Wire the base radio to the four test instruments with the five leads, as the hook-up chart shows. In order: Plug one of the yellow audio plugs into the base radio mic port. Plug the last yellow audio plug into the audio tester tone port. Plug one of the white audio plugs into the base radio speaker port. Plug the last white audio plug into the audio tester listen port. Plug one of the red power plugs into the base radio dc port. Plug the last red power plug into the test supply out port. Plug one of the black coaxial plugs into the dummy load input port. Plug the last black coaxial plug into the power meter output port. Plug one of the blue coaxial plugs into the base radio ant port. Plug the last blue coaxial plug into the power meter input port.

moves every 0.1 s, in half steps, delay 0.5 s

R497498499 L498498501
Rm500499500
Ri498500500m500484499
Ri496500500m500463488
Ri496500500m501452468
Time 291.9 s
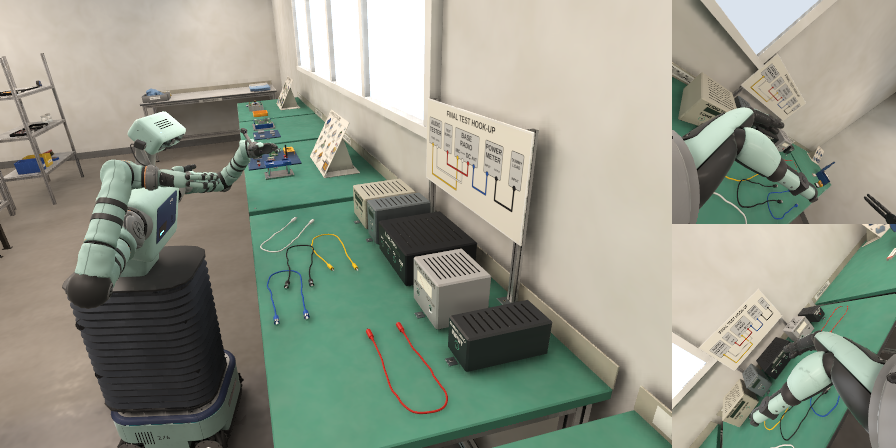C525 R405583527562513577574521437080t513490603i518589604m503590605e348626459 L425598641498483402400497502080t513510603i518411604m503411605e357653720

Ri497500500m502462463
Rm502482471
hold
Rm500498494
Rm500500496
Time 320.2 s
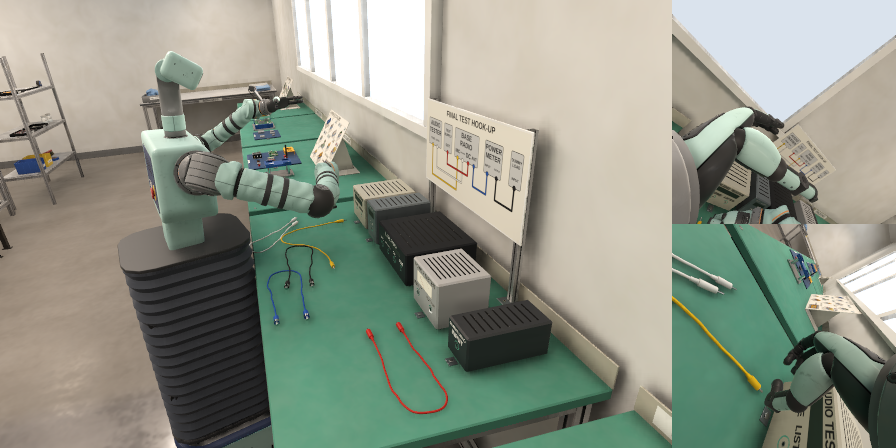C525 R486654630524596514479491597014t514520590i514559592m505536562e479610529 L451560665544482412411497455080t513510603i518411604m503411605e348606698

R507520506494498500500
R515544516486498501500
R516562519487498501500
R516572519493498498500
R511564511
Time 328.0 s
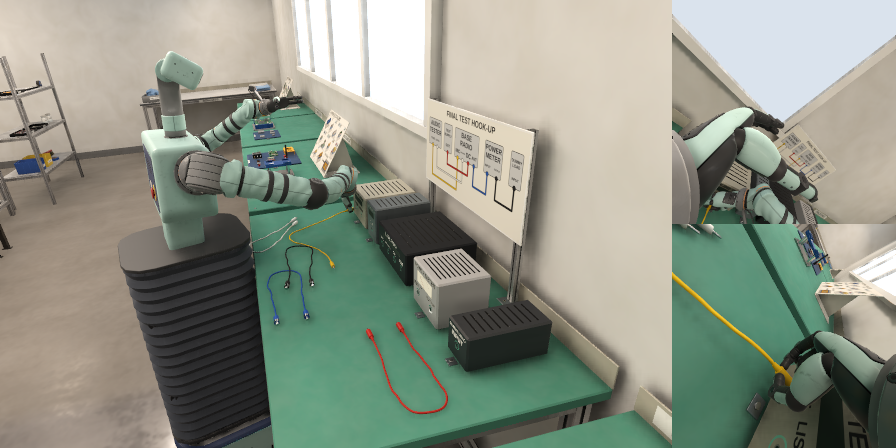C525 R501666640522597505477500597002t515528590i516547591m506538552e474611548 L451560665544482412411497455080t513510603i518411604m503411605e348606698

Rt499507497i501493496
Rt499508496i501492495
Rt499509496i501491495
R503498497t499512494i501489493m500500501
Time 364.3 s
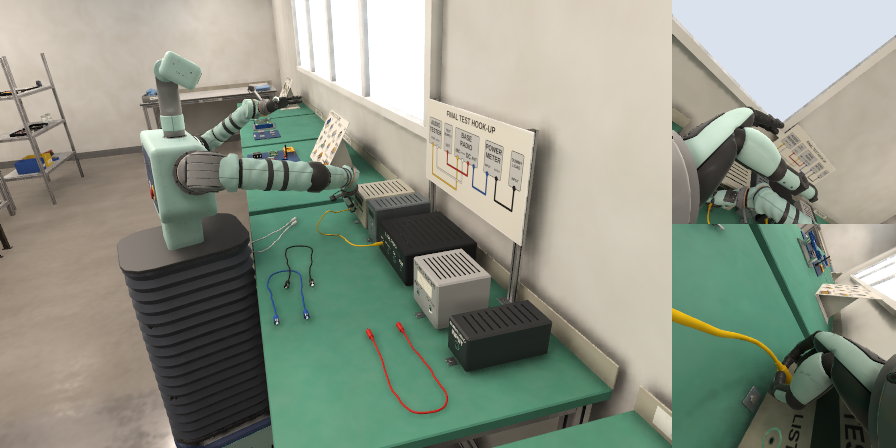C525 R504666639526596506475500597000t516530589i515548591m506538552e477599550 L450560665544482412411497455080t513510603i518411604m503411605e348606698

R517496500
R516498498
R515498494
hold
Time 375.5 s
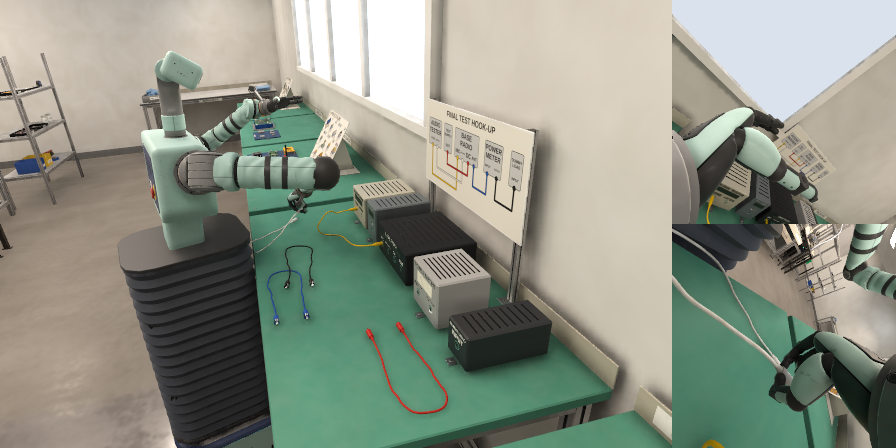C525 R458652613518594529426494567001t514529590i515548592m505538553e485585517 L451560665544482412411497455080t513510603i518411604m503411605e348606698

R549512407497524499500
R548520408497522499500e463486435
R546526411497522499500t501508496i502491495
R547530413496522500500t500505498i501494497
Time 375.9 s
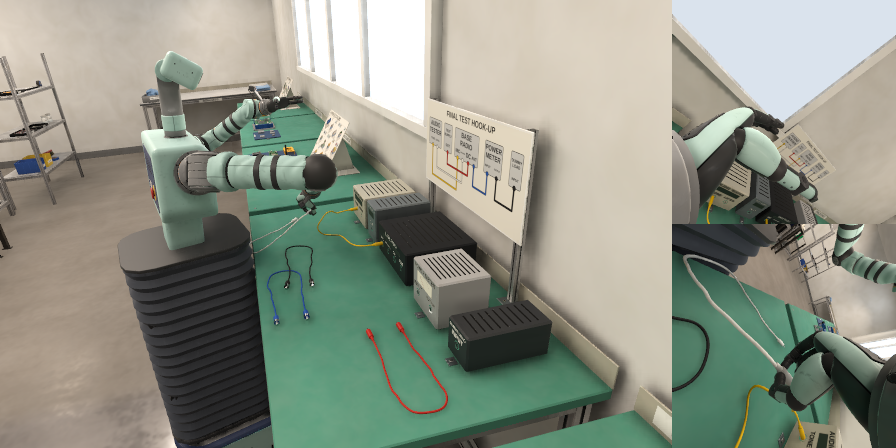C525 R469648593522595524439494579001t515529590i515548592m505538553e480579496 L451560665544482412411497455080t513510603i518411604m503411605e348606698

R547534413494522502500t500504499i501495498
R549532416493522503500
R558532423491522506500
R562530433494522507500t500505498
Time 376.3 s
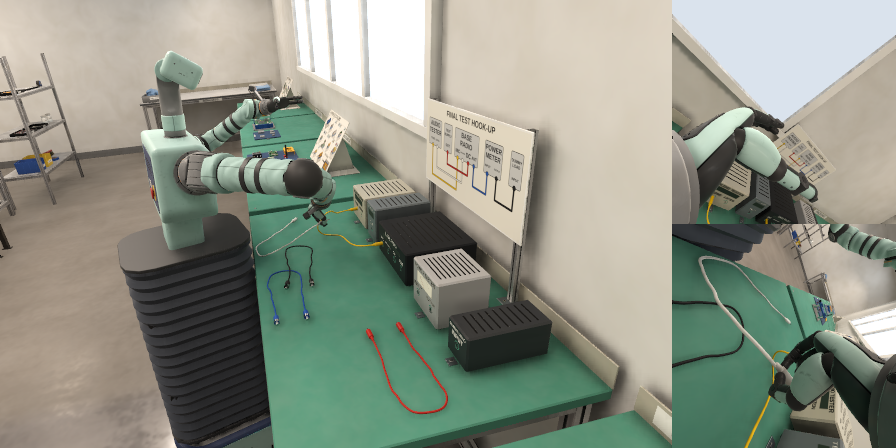C525 R480651573525595519453495588001t515529590i515548592m505538553e472576480 L451560665544482412410497455080t513510603i518411604m503411605e348606698

R553522453495514504500
R536512473498506501500i500495497
R522504485t501506497i501494496
R510502492t501505498i501495497
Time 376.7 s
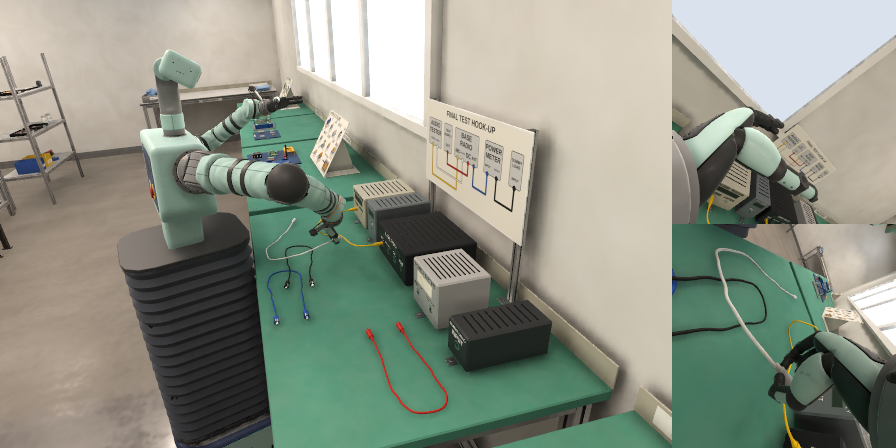C525 R491659554526596510469498595002t515528590i516548592m505538553e466577471 L451560665544483412411497455080t513510603i518411604m503411605e348606698

R505500496
Ri500496498
hold
hold
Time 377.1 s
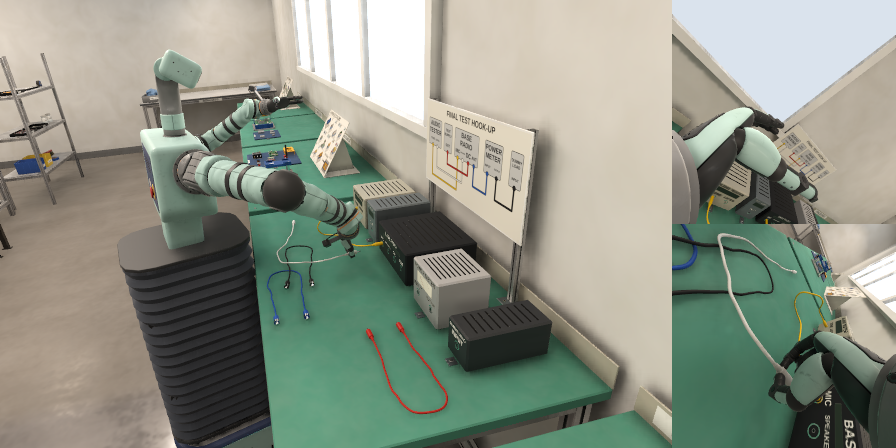C525 R501664545523597506477499597002t515528590i516548592m505538553e465580470 L451560665544483412411497455080t513510603i518411604m503411605e348606698

hold
hold
hold
R499498503
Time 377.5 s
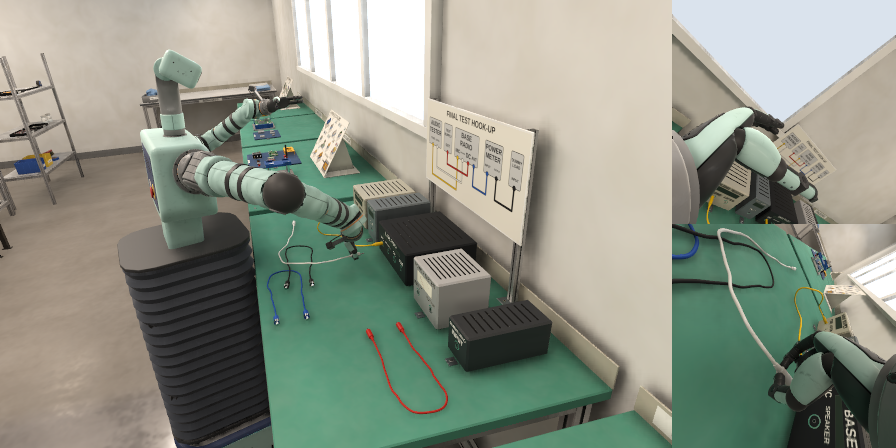C525 R503664544524597506477500597002t515528590i516548592m505538553e465580470 L451560665544483412411497455080t513510603i518411604m503411605e348606698

hold
hold
R497496499
hold
R500496500
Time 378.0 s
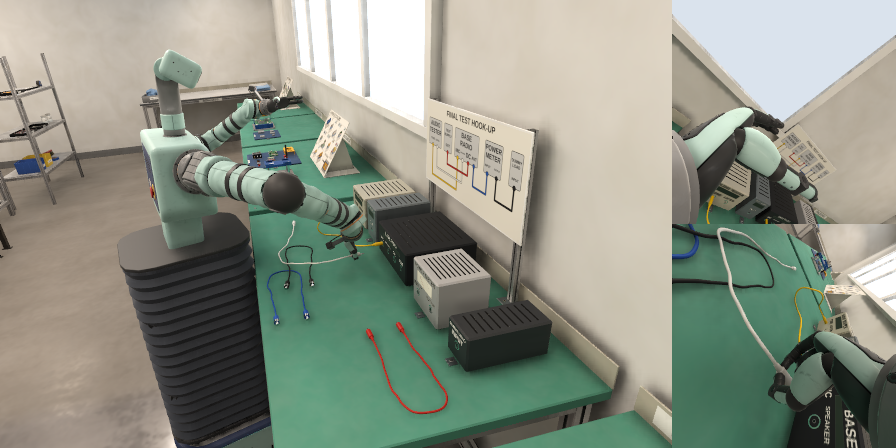C525 R503664544524597506477500597002t515528590i515548592m505538553e465580471 L451560665544483412411497455080t513510603i518411604m503411605e348606698

R517500504498500501500
R539502511499498503500
R557502514499498503500e529522536
R564504515499498503500t500506497i501494497
R555502513t500507496i501493496
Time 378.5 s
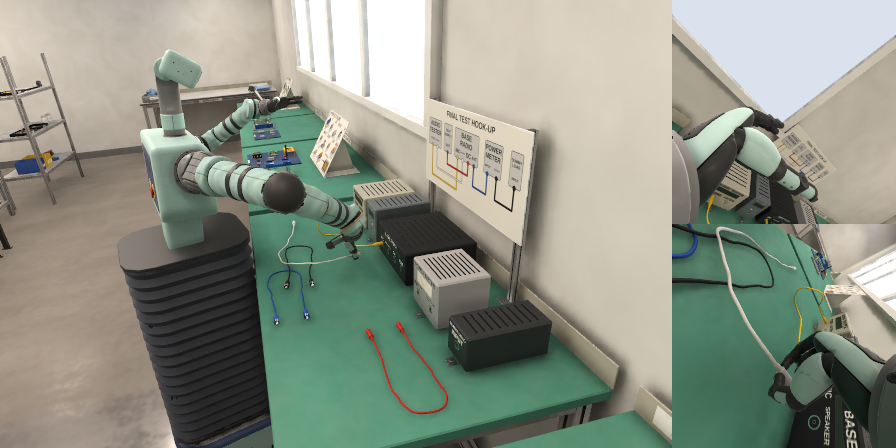C525 R503664545524597506477500597002t515528590i515548592m505538553e465580471 L451560665544483412411497455080t513510603i518411604m503411605e348606698

R538498509t500508496i501492496
R520496503t501509495i502491495
R508496499499500498500t501508497i502492496
R500496500t500504498i501496498
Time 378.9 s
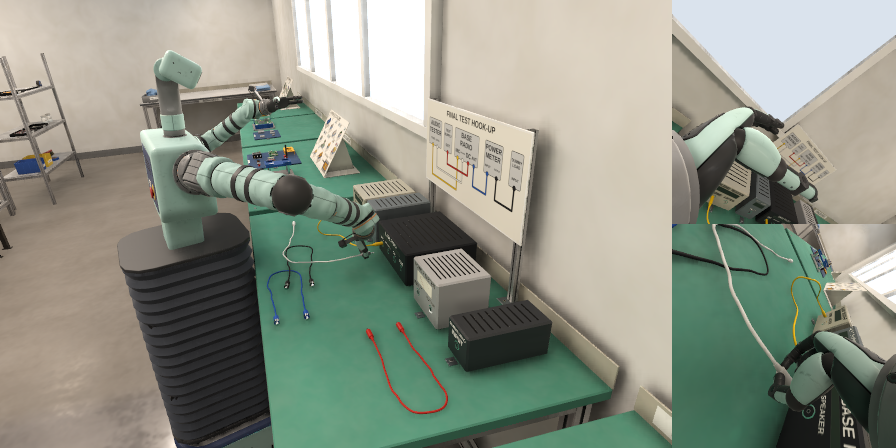C525 R514666547521598505476500597002t515528590i515548592m505538553e470585477 L451560665544483412411497455080t513510603i518411604m503411605e348606698

hold
hold
hold
R502498499
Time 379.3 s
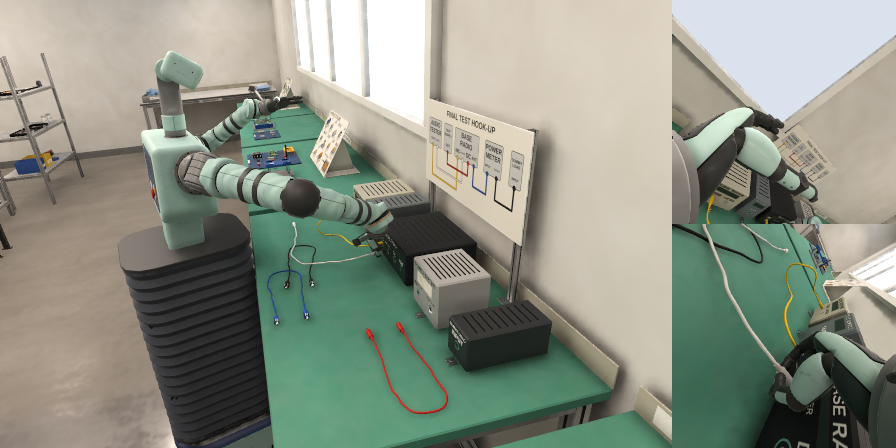C525 R520666549521598505476500597001t515529590i516548592m505538553e472588481 L451560665544483412411497455080t513510603i518411604m503411605e348606698

R504498500
R504496500
R504496500
hold
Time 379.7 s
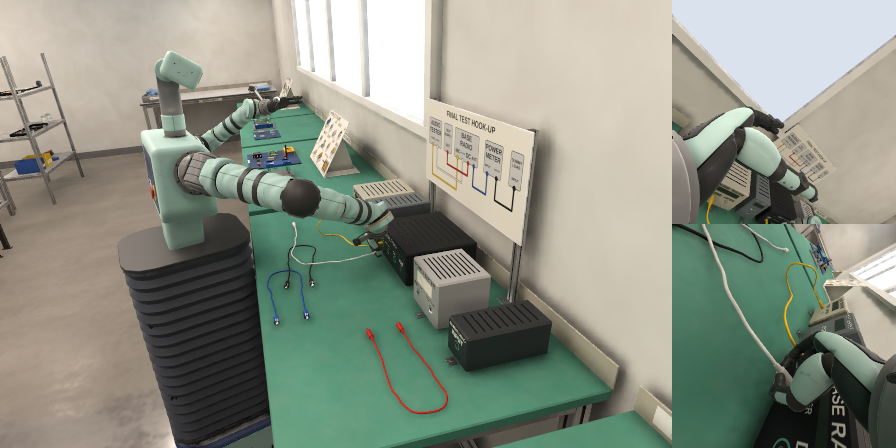C525 R520666549521598505476501597002t515529590i516548592m505538553e472588481 L451560665544483412411497455080t513510603i518411604m503411605e348606698

R502496499
R504496500
hold
R503498501
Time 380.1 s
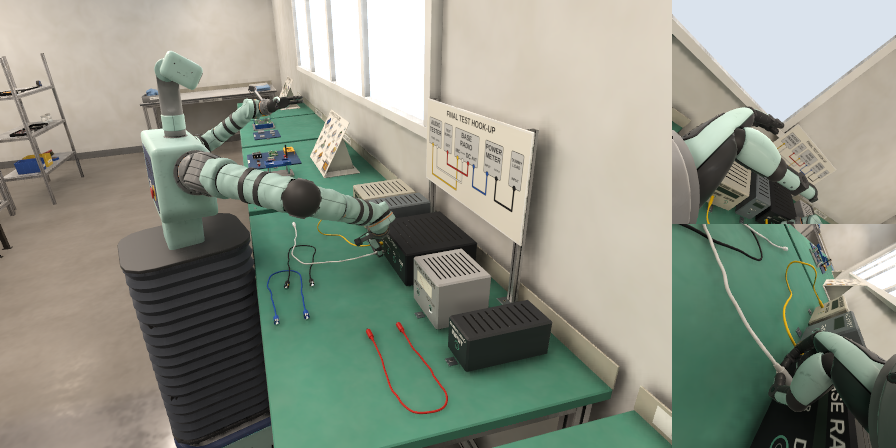C525 R522666549521598505476500597002t515529590i516548592m505538553e473588482 L451560665544483412411497455080t513510603i518411604m503411605e348606698

R504498500t500506498i501494497
R504498500t500507497i501493496
Rt500508497i501492496
Rt500509496
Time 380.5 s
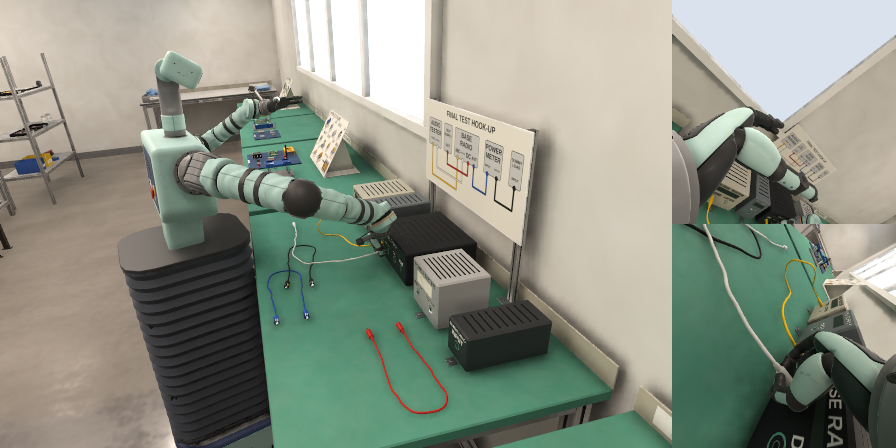C525 R522666549521598505476500597002t515529590i516548592m505538553e473589482 L451560665544483412411497455080t513510603i518411604m503411605e348606698

Rt501510495i502490495
Rt501512494i503488493
R504498499t502517490i504484489
R506500498i504483488
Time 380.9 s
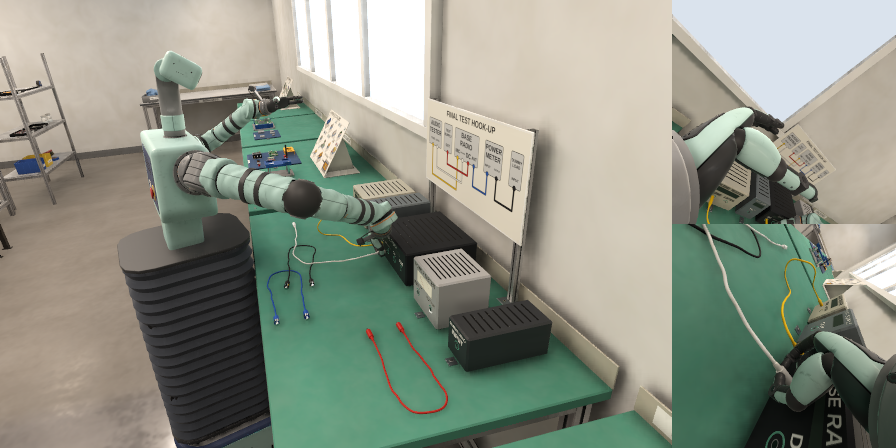C525 R523666549521598505475501597001t515529590i515548592m505538553e473589482 L451560665544482412411497455080t513510603i518411604m503411605e348606698

R507498497t502518489
R507496497i504482488
R506492500
R507492502
R510496503
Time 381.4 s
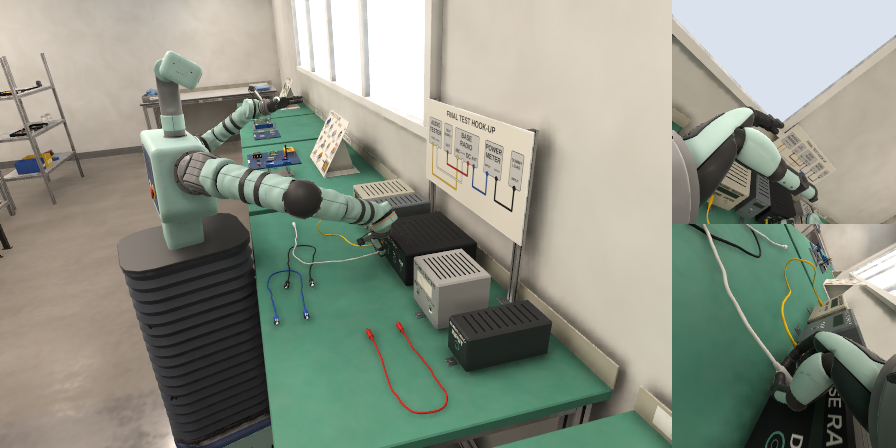C525 R523666549521598505475501597001t515530590i515548592m505538553e474590483 L451560665544482412411497455080t513510603i518411604m503411605e348606698

R510498503
R509500501
R510500498
R512498497
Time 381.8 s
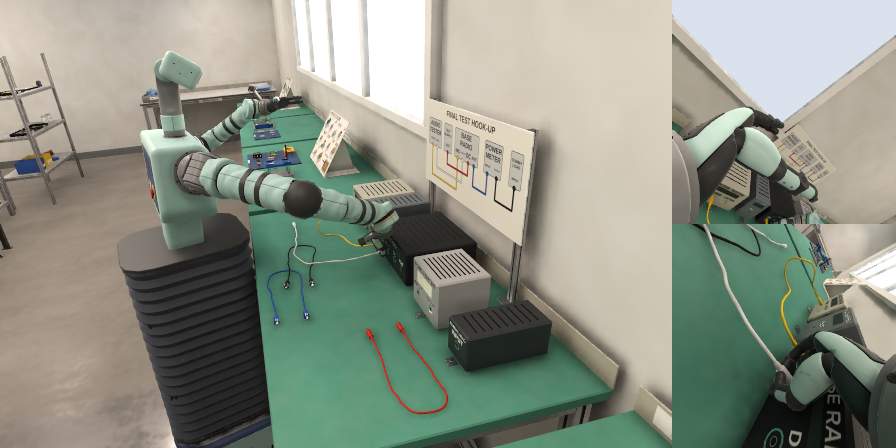C525 R524666549521598505475501597000t516530589i516548592m505538553e474590483 L451560665544482412411497455080t513510603i518411604m503411605e348606698

R514496497
R514494499t500517490
R516494502
R513496501
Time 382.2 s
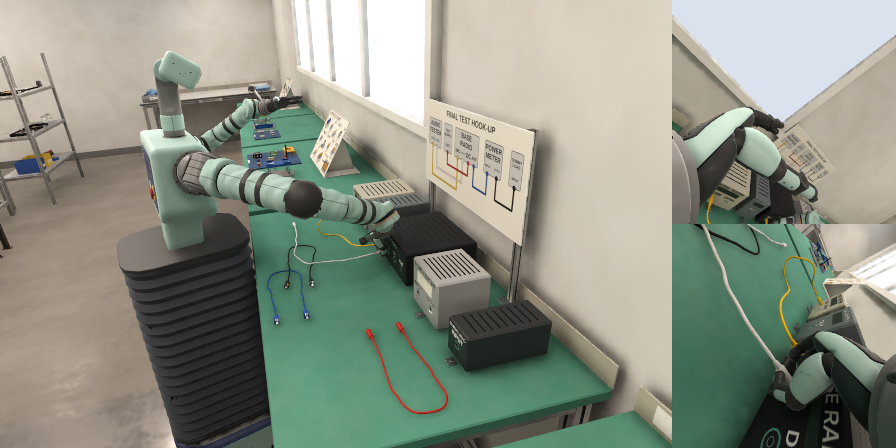C525 R524666550521598505475501597000t517530589i516548592m505538553e474590484 L450560665544482412411497455080t513510603i518411604m503411605e348606698

R512496502
R513498501
R517500500
hold
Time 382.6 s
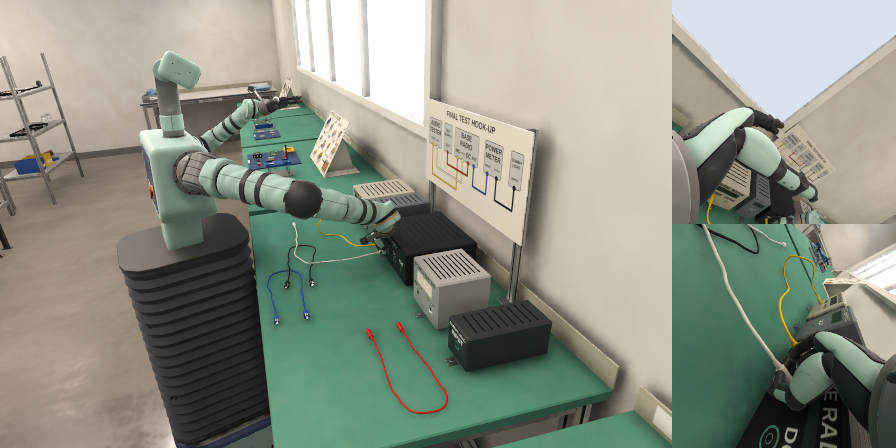C525 R526666550521598505475501597000t517530589i516548592m505538553e475591485 L450560665544482412411497455080t513510603i518411604m503411605e348607698

R514496499
hold
hold
hold
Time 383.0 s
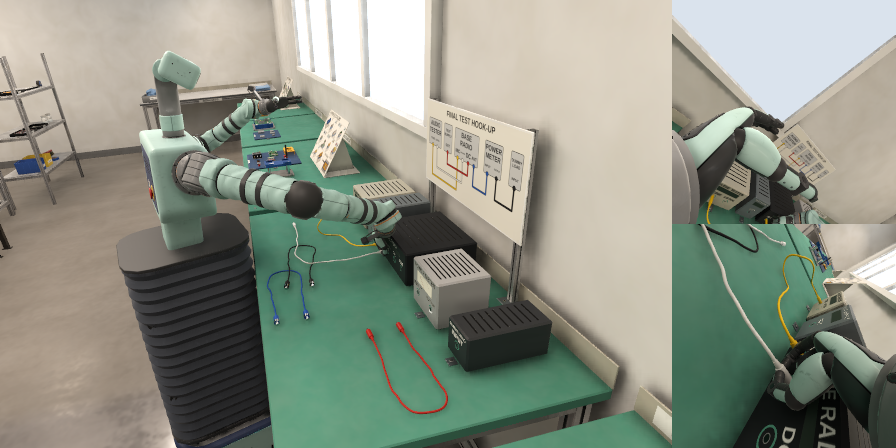C525 R526666550521598505475501597000t517530589i516548592m505538553e475591486 L450560665544482412410497455080t513510603i518411604m503411605e348606698

R506496498
R497496499
R495496498
R492496497
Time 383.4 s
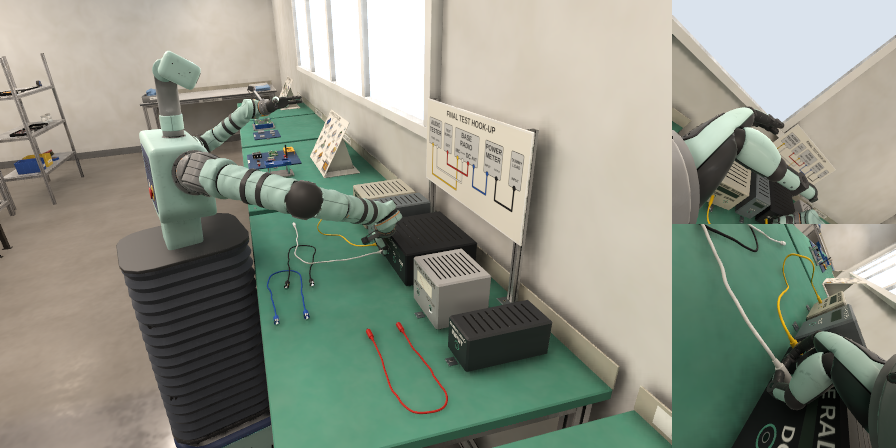C525 R526666550521598505475501597000t518530589i516548592m505538553e475591485 L450560665544482412411497455080t513510603i518411604m503411605e348607698

R490496497
R490496497
Rt502516491i504484489
Rt502517489i504482487
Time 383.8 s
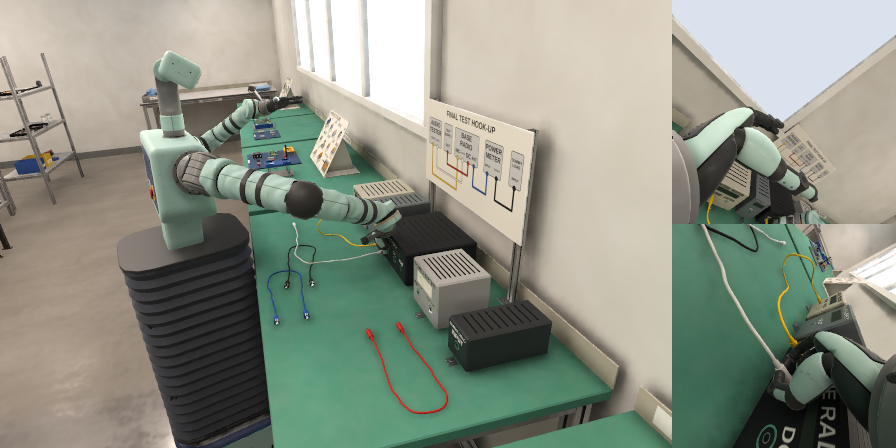C525 R526666550522598505475501597000t517530589i515548592m505538553e474590484 L451560665544482412411497455080t513510603i518411604m503411605e348606698

Rt503517489
hold
hold
R500496500
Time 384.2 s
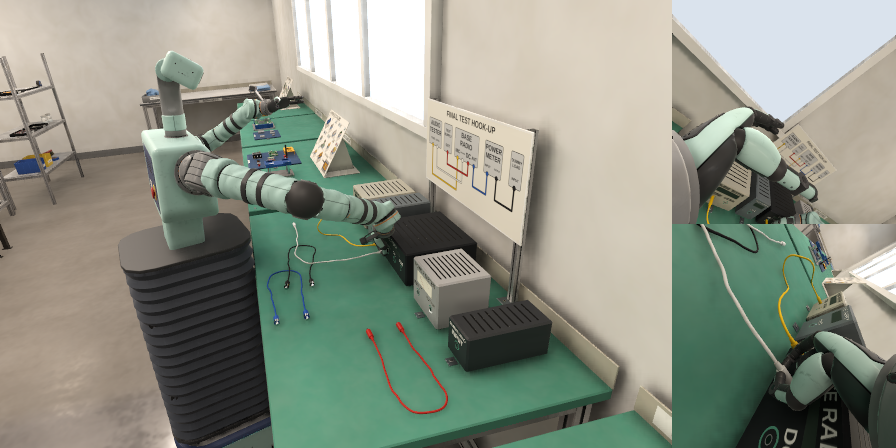C525 R525666550521598505476500597000t515530590i515548592m505538553e474590483 L451560665544483412411497455080t513510603i518411604m503411605e348606698

R507496502
Rt502516491i504484489
Rt500512494i502487492
R502498499t500504498i501495498
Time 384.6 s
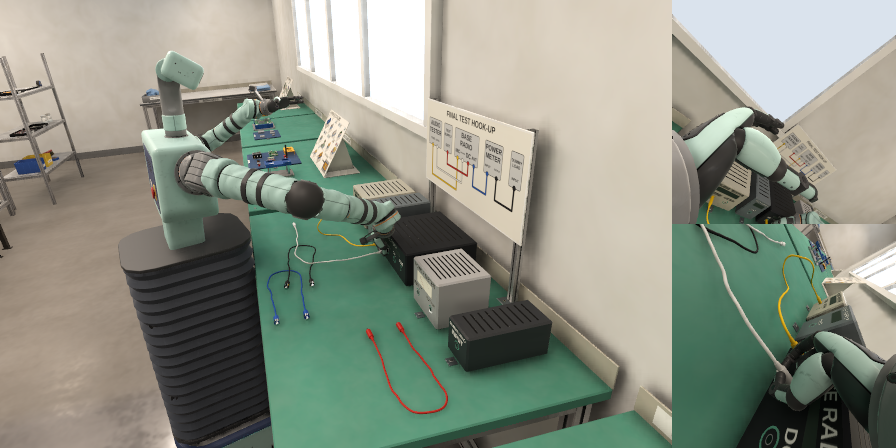C525 R525666550521598505476500597000t515530590i515548592m505538553e474590483 L451560665544483412411497455080t513510603i518411604m503411605e348606698

R499498498t500499500i500501500
hold
R497498499t499498500i499501500
Rt500498500i500502500
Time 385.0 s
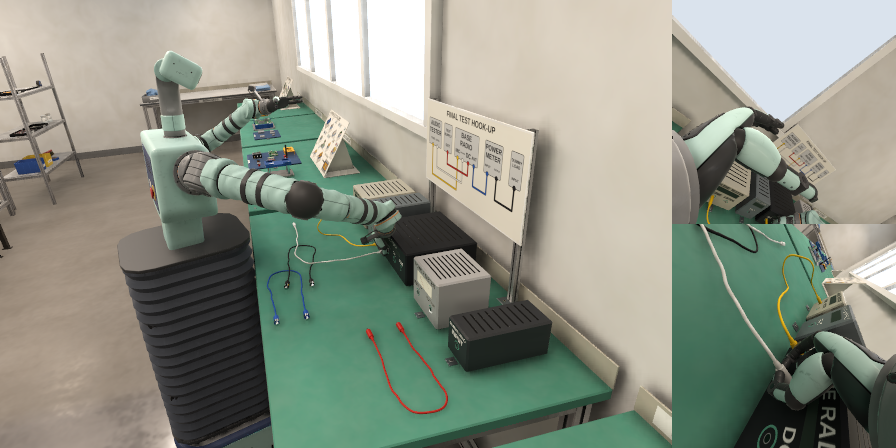C525 R525666550521598505475501597000t517530590i515548592m505538553e474591484 L450560665544482412410497455080t513510603i518411604m503411605e348606698

R497494499t499494500i499506499m500500501
R497476499t498489502i499511499m500499505e502482499
R497456499501500497500t498492502i499508499
R495434498502502493500t498497500i500504499m500500505
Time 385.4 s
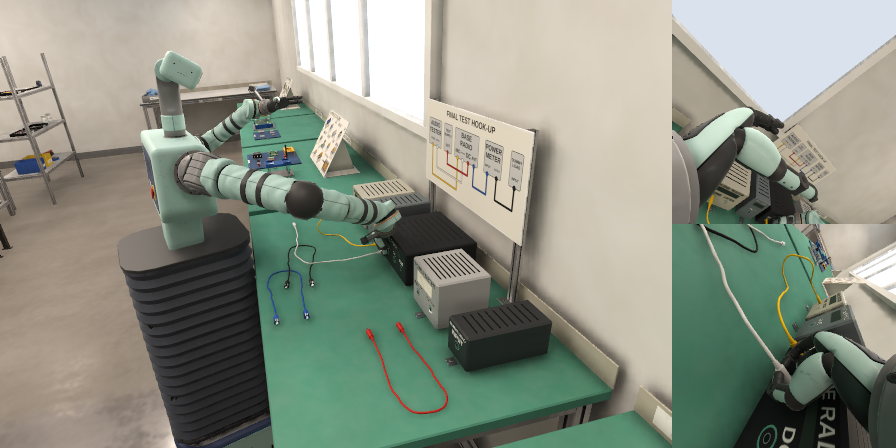C525 R526666550521598505476501597003t517528590i515550593m505538553e474590484 L451560665544482412411497455080t513510603i518411604m503411605e348606698

R490418497504502490500m500500505
R490426497504502488500t499501499i500499500m500500505
R492446497504502490500
R496468500504500494500
R498486501
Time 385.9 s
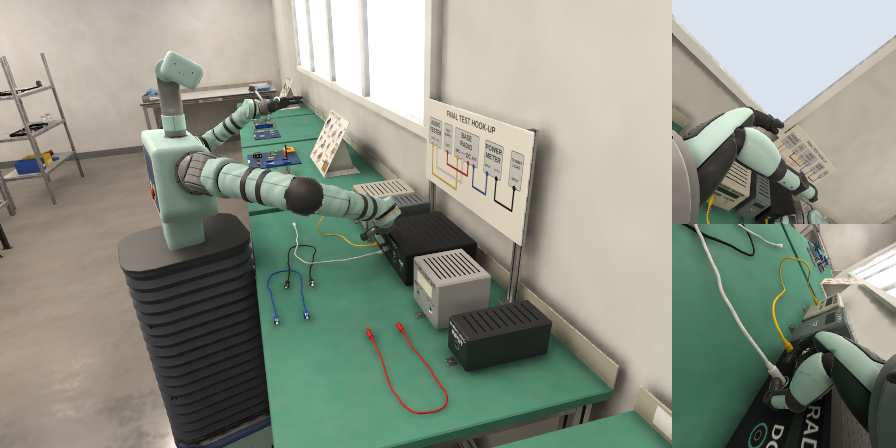C525 R526659550523597505476501597016t515519591i514560592m505537557e473584481 L451560665544483412411497455080t513510603i518411604m503411605e348606698

hold
R497496499
hold
R497496499
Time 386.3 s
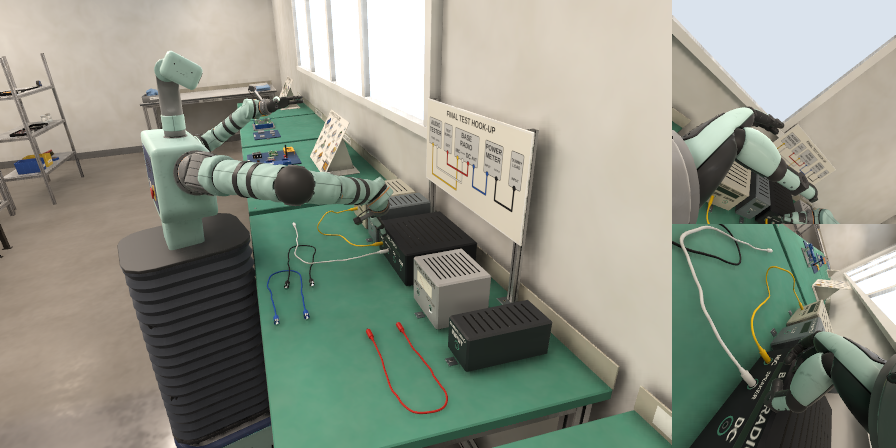C525 R524646549531595508478500597015t514520590i514559591m505537562e469578476 L451560665544482412410497455080t513510603i518411604m503411605e348606698

hold
hold
R481494516499490498500
R460490535499480496500e506490509
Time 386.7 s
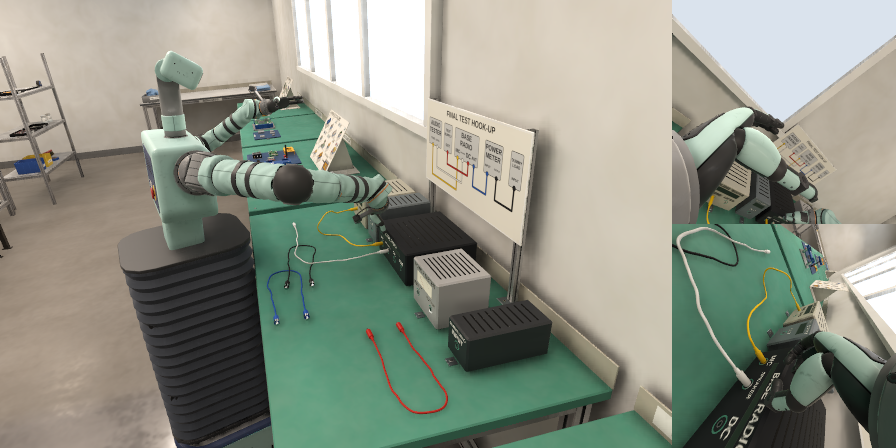C525 R524645550531595508477499597015t514520590i514559591m505537562e469578476 L451560665544483412411497455080t513510603i518411604m503411605e348606698

R444488550497472497500
R436486560495466498500
R431486566495464498500
R431488566495464498500
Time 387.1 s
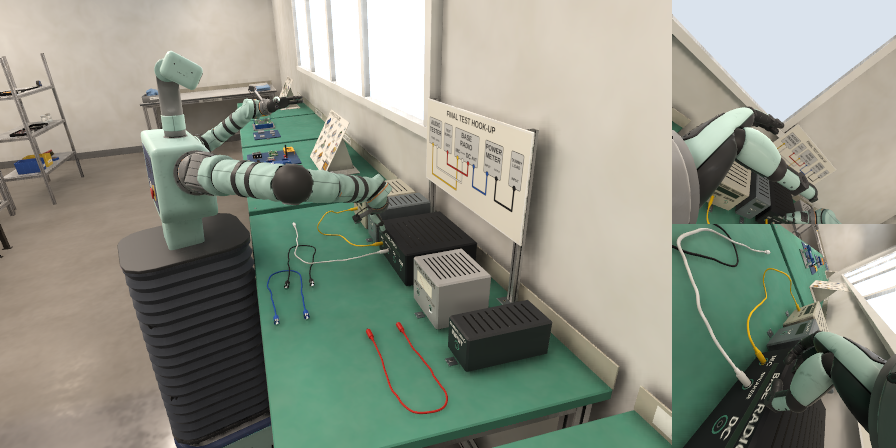C525 R524645550531595508476499597015t514520590i514559591m505537562e470578476 L451560665544483412411497455080t513510603i518411604m503411605e348606698

R431492564495464498500
R431494564496464500500e525502546
R429496565496462500500
R429498565496462500500
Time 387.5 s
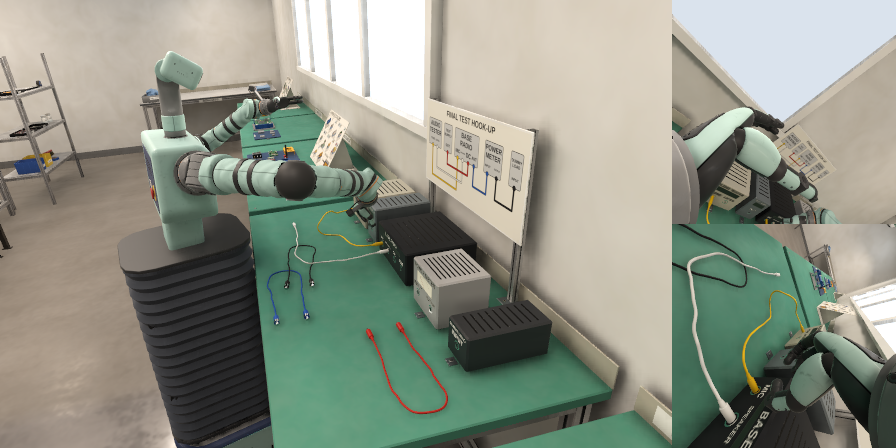C525 R512643562532594512455503589015t514520590i514559591m505537562e472576481 L451560665544482412411497455080t513510603i518411604m503411605e348606698

R431502564497464499500
R431502564497464499500
R431504564497464499500e522510577
R431506564497464497500
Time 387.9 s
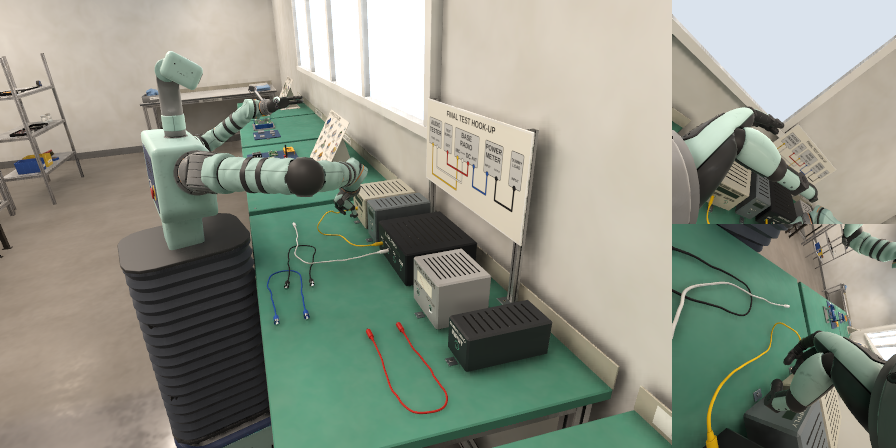C525 R497641577529594517433507574015t514520590i514559591m505537562e478577490 L451560665544482412411497455080t513510603i518411604m503411605e348606698

R431508564497464497500
R432510561499464496500
R432514561499464496500
R432514561499464496500
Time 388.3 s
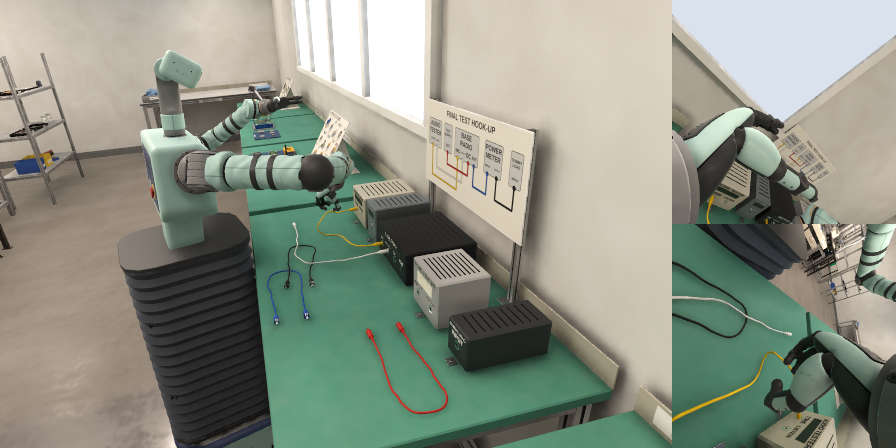C525 R481642591524595522415510551015t514520590i514559591m505537562e483580505 L451560665544482412411497455080t513510603i518411604m503411605e348606698

R432516561499464496500e489516592
R431518560500464496500e483516593
R435520558502464493500e476520591
R438520555502466493500e471520585
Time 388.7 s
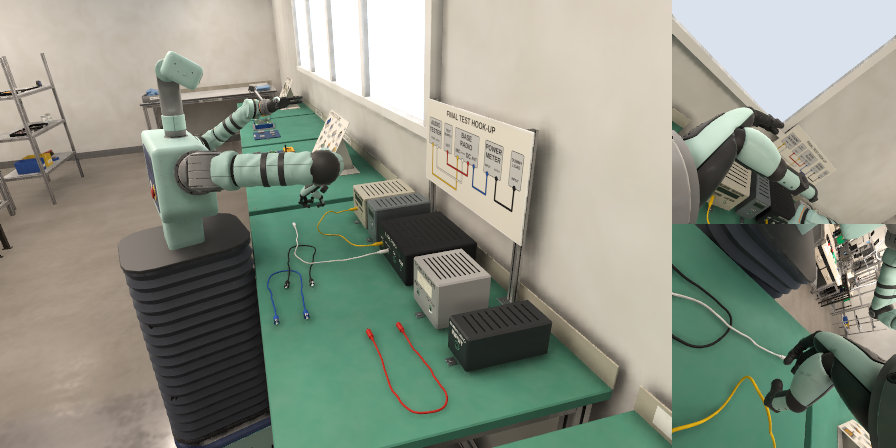C525 R467645606520595526404513526015t514520590i514559591m505537562e485583524 L451560665544482412411497455080t513510603i518411604m503411605e348606698

R450516543502472495500
R464512529500480496500
R480504514501490497500
R491500504
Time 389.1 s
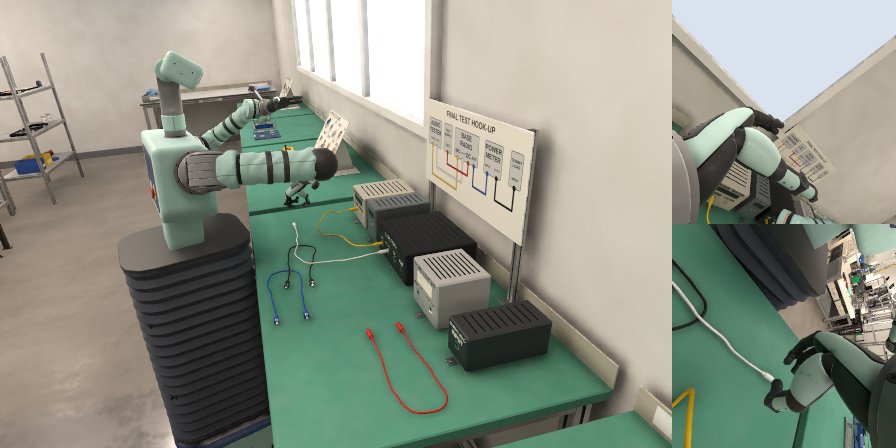C525 R452650620515594529401517498015t514520590i514559591m505537562e481587544 L451560665544482412411497455080t513510603i518411604m503411605e348606698

R497498499500500500500
hold
hold
hold
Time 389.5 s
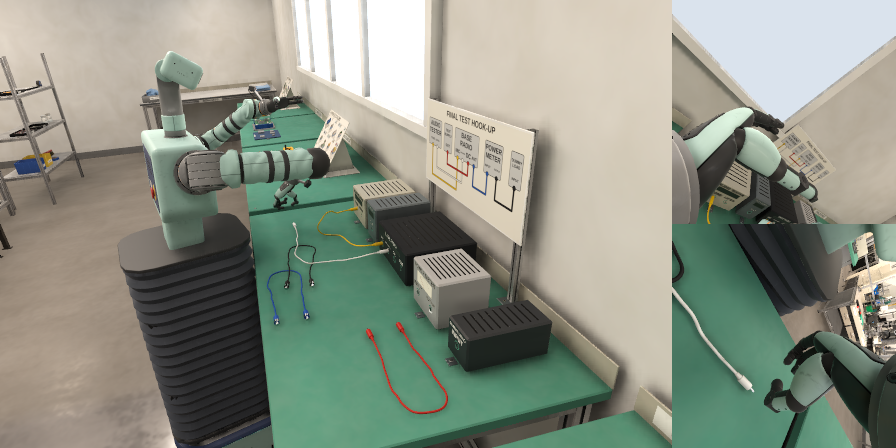C525 R442654630513594532404520479015t514520590i514559591m505537562e476590556 L451560665544482412411497455080t513510603i518411604m503411605e348606698

hold
hold
R500498496
hold
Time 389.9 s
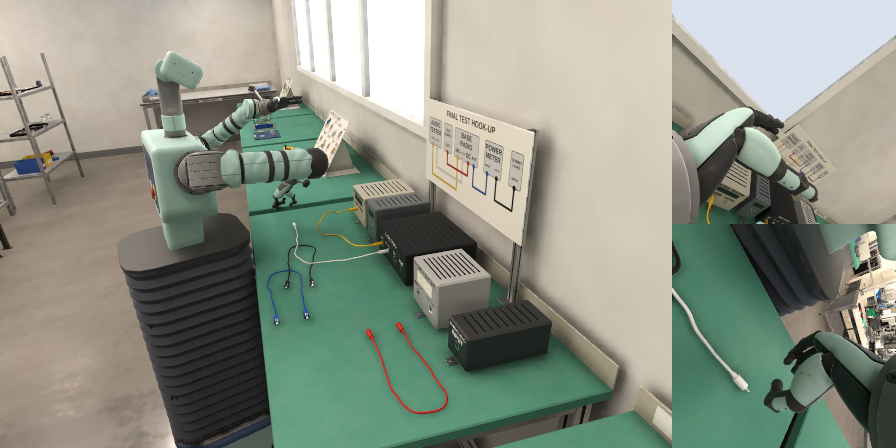C525 R441654630513594532404520479015t514520590i514559591m505537562e476590556 L451560665544482412411497455080t513510603i518411604m503411605e348606698

hold
R499496496
hold
R501500497
R508516499497498508500
R516536502494498517500
R523556508493498520500
R523570508491498521500
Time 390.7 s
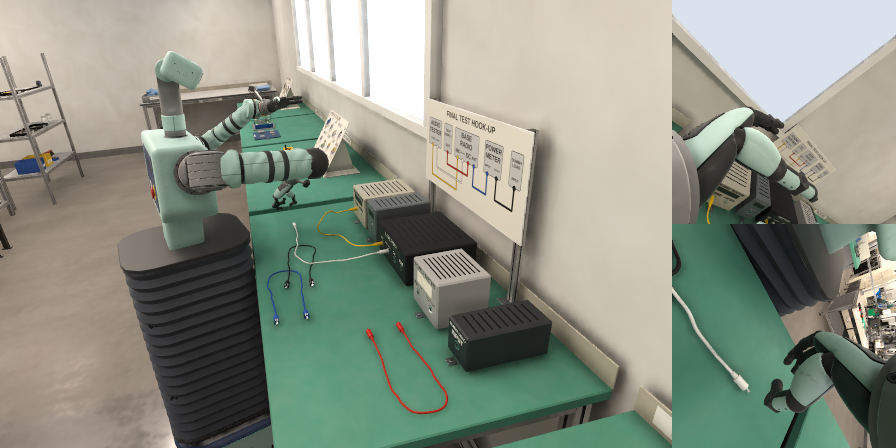C525 R441654630513594532404520479015t514520590i514559591m505537562e476590556 L451560665544482412411497455080t513510603i518411604m503411605e348606698

R515564505493498516500
R506550500497500508500
R501536497
R499524496500500500500
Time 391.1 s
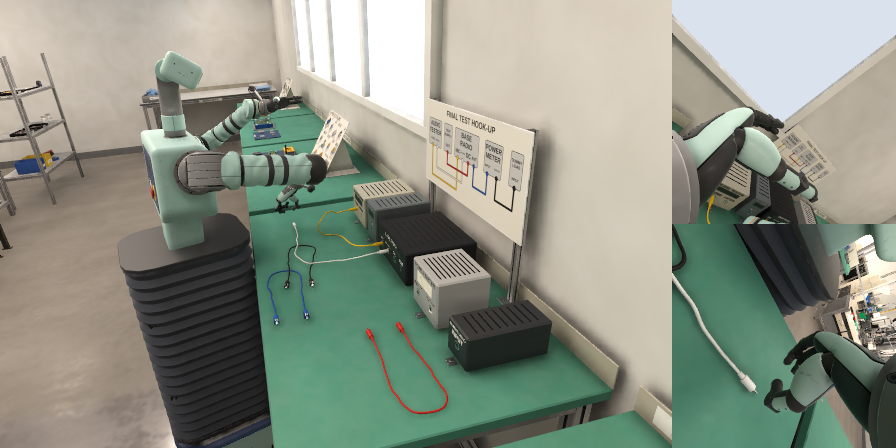C525 R445662631502596528403509477015t514520590i514559591m505537562e474598558 L451560665544482412411497455080t513510603i518411604m503411605e348606698

R499512496
hold
hold
Rt500502500i500498501
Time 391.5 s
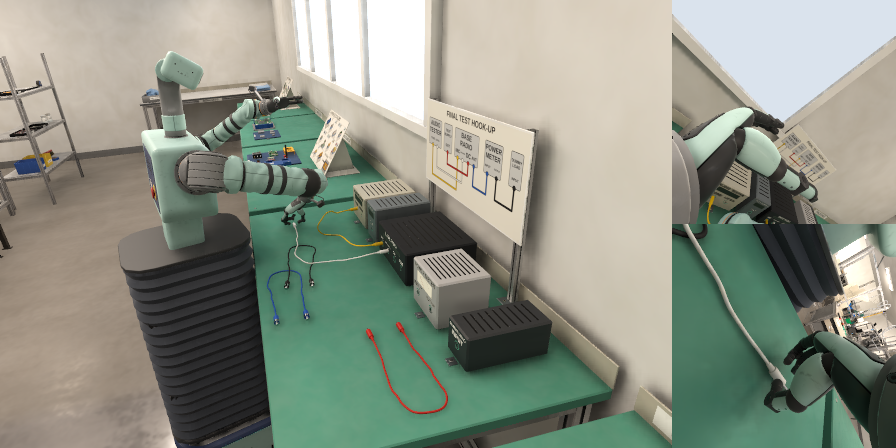C525 R447674632494597524403500476015t514520590i514559591m505537562e468608561 L451560665544482412411497455080t513510603i518411604m503411605e348606698

Rt500504500i500496501
hold
Rt500504500i500496501
Ri500496501
Ri500496501
